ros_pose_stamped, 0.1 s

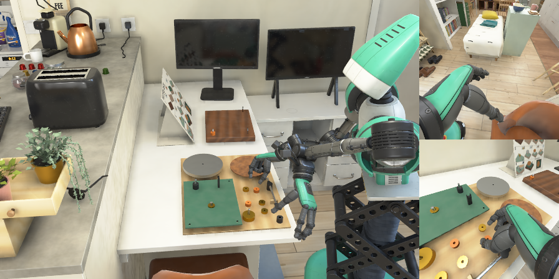R 479 4 77, 30 40 -86, 79 -62 -1, 23, tips 15 21 124, 16 73 125, 6 44 74, -10 40 67, -22 39 59. L 347 413 215, 50 35 -79, 65 -76 7, 96, tips 15 12 123, 21 -106 124, 4 -106 125, -13 -107 122, -28 -104 102. Base. Camera 359 1374 1034, 19 -85 -49, -98 -21 -2
right_pose: {position: {x: 0.4790, y: 0.0042, z: 0.0767}, orientation: {x: -0.869, y: -0.422, z: -0.230, w: 0.120}}
right_gripper: {position: 0.0227}
right_thumb: {thumb_x: 0.0152, thumb_y: 0.0207, thumb_z: 0.1244}
right_index: {index_x: 0.0156, index_y: 0.0729, index_z: 0.1252}
right_middle: {middle_x: 0.0060, middle_y: 0.0438, middle_z: 0.0741}
right_ring: {ring_x: -0.0098, ring_y: 0.0399, ring_z: 0.0666}
right_little: {little_x: -0.0216, little_y: 0.0395, little_z: 0.0593}
left_pose: {position: {x: 0.3471, y: 0.4125, z: 0.2151}, orientation: {x: -0.884, y: -0.337, z: -0.314, w: 0.081}}
left_gripper: {position: 0.0960}
left_thumb: {thumb_x: 0.0150, thumb_y: 0.0120, thumb_z: 0.1231}
left_index: {index_x: 0.0211, index_y: -0.1056, index_z: 0.1242}
left_middle: {middle_x: 0.0040, middle_y: -0.1062, middle_z: 0.1253}
left_ring: {ring_x: -0.0126, ring_y: -0.1069, ring_z: 0.1215}
left_little: {little_x: -0.0281, little_y: -0.1044, little_z: 0.1022}
base: {forward: 0.0000, left: 0.0000, turn_left: 0.000}

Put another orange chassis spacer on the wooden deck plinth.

right_pose: {position: {x: 0.4660, y: 0.0000, z: 0.0659}, orientation: {x: -0.890, y: -0.389, z: -0.216, w: 0.098}}
right_thumb: {thumb_x: 0.0154, thumb_y: 0.0202, thumb_z: 0.1243}
right_index: {index_x: 0.0154, index_y: 0.0730, index_z: 0.1251}
right_middle: {middle_x: 0.0059, middle_y: 0.0438, middle_z: 0.0742}
right_ring: {ring_x: -0.0099, ring_y: 0.0399, ring_z: 0.0664}
right_little: {little_x: -0.0216, little_y: 0.0388, little_z: 0.0595}
left_pose: {position: {x: 0.3469, y: 0.4122, z: 0.2152}, orientation: {x: -0.884, y: -0.337, z: -0.314, w: 0.081}}
